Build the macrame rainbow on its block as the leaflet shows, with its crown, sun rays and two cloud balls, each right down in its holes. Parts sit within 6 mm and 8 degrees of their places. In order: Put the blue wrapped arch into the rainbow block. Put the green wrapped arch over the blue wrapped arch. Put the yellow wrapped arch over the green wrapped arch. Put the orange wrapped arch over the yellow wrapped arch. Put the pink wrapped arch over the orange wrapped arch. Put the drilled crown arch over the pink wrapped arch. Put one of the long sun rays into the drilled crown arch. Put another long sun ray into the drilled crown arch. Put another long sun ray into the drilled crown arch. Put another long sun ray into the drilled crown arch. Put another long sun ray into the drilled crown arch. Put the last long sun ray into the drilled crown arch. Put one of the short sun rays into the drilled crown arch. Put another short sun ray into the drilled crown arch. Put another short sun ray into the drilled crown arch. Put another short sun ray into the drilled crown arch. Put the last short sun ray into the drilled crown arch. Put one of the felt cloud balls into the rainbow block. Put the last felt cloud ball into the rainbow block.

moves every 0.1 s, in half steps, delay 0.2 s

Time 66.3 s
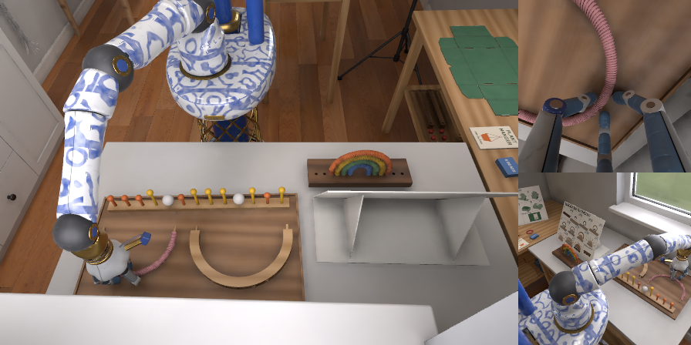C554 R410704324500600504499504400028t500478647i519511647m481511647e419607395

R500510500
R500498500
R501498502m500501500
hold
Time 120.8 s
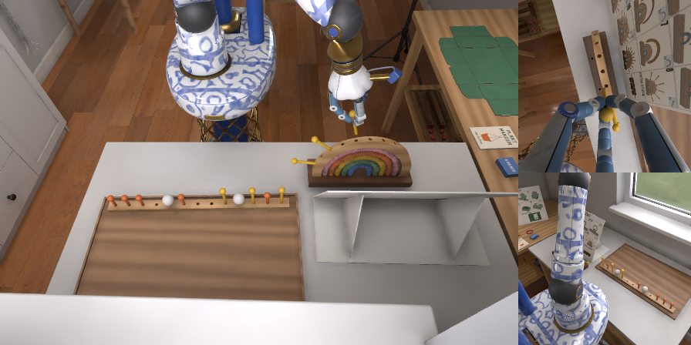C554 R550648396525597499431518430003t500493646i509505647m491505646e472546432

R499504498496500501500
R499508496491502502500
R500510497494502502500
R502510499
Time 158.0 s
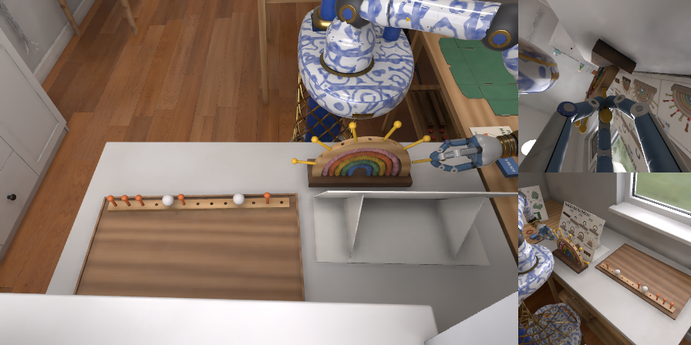C554 R611686394403525500500500400003t500492646i508505646m490505646e627608420

R490502501
R490502501
R489502499
R489502499
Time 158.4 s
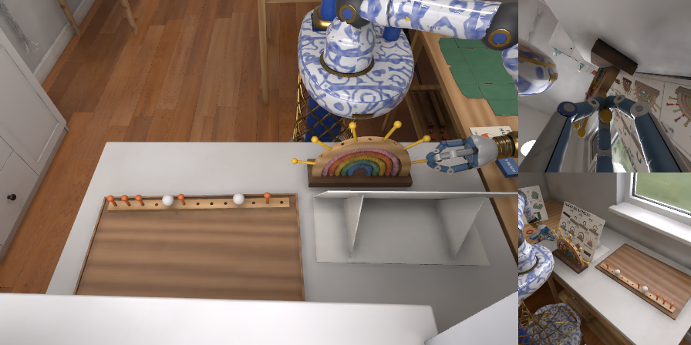C554 R609687394403525500500500400003t500492646i508505646m490505646e627607419

R490502501
R490502501e493496492
hold
hold
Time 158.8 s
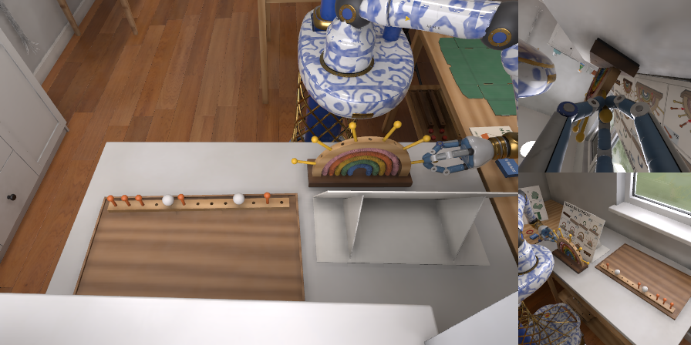C554 R607688394403525500500500400003t500492646i508505646m490505646e626606418

hold
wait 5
R500500500t500503498i494498497m506497497
R500500500503500500500t500501500i499500500m501500500
Rt500499500i501500500m499500500
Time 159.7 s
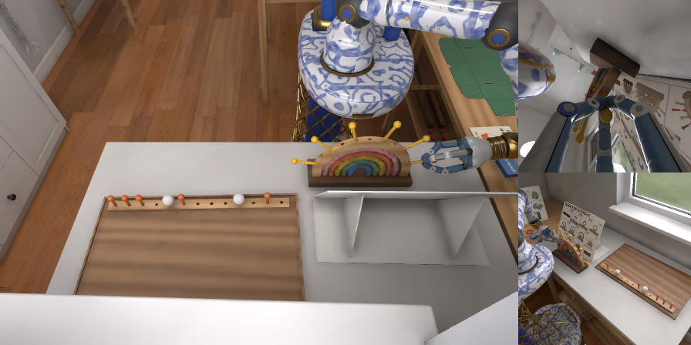C554 R606688394403525500500500400003t500492646i508505646m490505646e626606418

Rt500499500i501501500m499501500
Rt500498499i502501499m498501499
Rt500497500i502502500
Rt500491500i507504500m493504500
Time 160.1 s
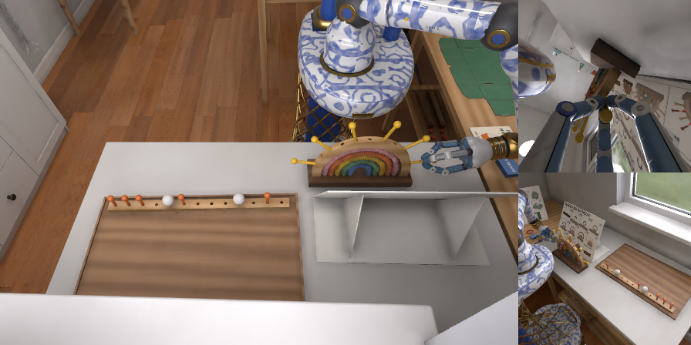C554 R606688394403525500500501400007t500490646i509505647m488506647e626606418

Rt500486500i511507500m489507500
R503498500t500487501i511506500m490506501
R508496501
R517494501i504502500
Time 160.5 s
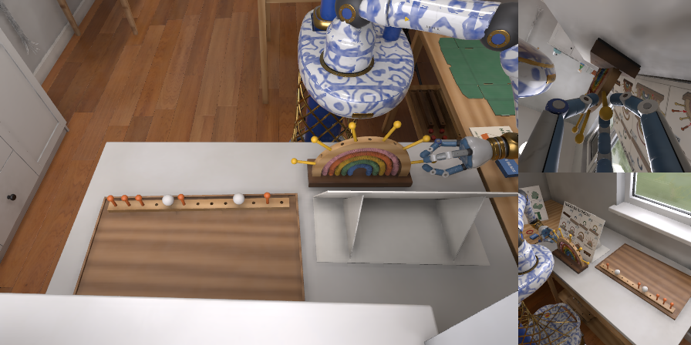C554 R606688394403525500500501400026t500479646i517510646m480511646e626606418

R527492500499500498500i502501500
R547486499496502495500t500499500
R561478497492504494500
R560462493485508486500
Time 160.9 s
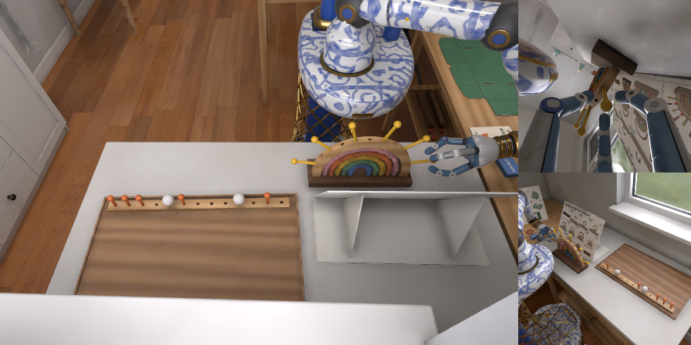C554 R611687394403526500500500400037t500474647i523513647m476513647e626607419

R546448486479512479500
R523434480476516476500
R499426477476518476500
R478424474476518476500
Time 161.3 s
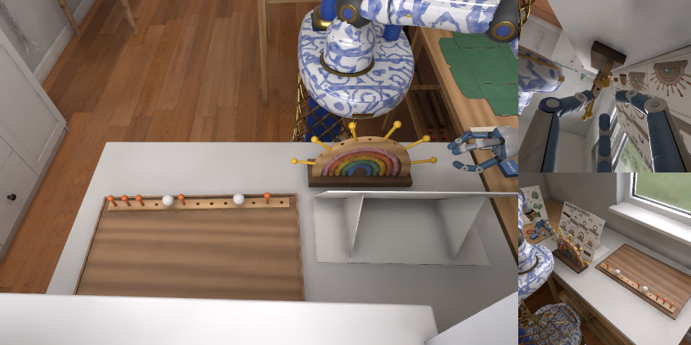C554 R623678392407537503492489401038t500473647i523513647m476513647e627604421

R462426475478518474500
R449432475479520473500
R439436476479522473500
R432442477481522475500
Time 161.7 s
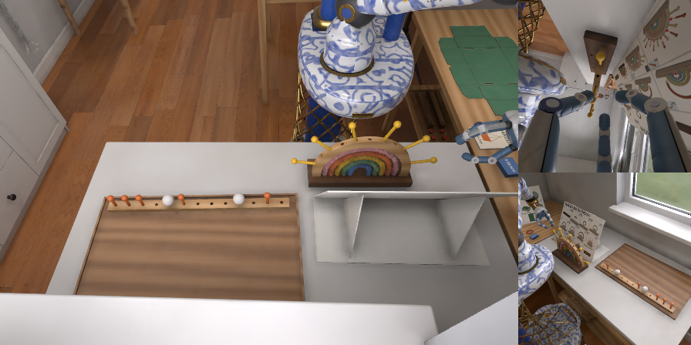C554 R617663386417555507476475406038t500473647i523513647m476513647e619582420

R425448478481522475500
R421454479483524475500
R416460480485526473500
R412466481485526473500
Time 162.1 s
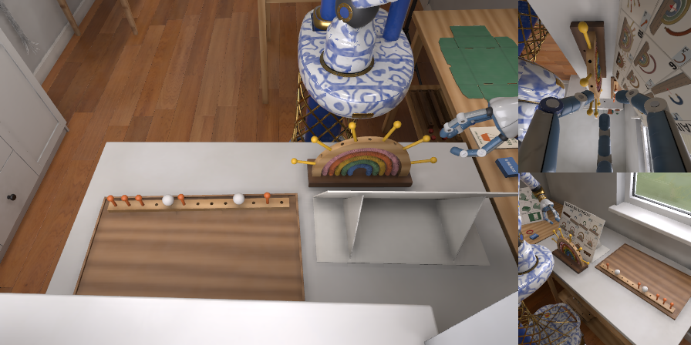C554 R603652382430571510456468416038t500473647i523513647m476513647e603562423

R408470482485526476500
R403478483486526478500
R402484485487528476500
R400490486487530476500
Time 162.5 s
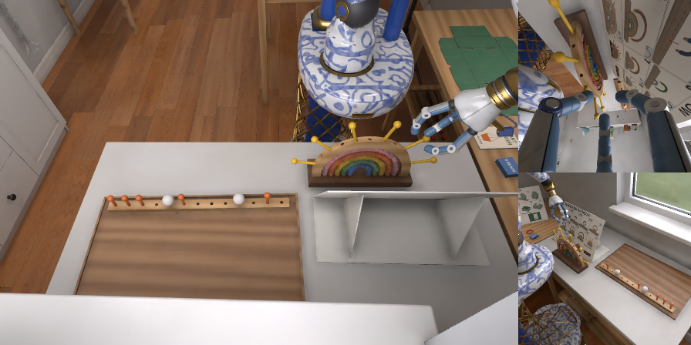C554 R584646378447584513435470430038t500473647i523513647m476513647e586549428

R399496487489530478500
R397502489490530479500
R399508490490532479500
R397514491489534481500
